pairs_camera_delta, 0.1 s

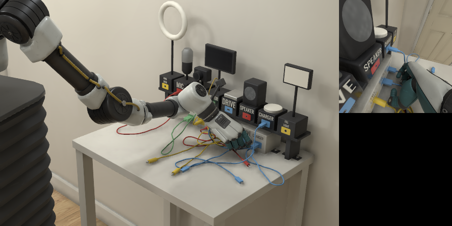R 222 102 1714, 35 67 65, 67 31 -67, 19, tips 17 23 106, 17 71 108, 6 43 74, -10 40 65, -22 39 59. Base. Camera 809, 1 -91 -41

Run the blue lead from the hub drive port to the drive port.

position x=-14 y=-5 z=-19 rotation rx=+0.0 ry=-0.9 rz=-0.4 grip=+1 thumb thumb_x=+0 thumb_y=+0 thumb_z=+0 index index_x=-1 index_y=+0 index_z=+0 middle middle_x=+0 middle_y=+0 middle_z=+0 ring ring_x=+0 ring_y=+0 ring_z=+0 little little_x=+0 little_y=+0 little_z=+0
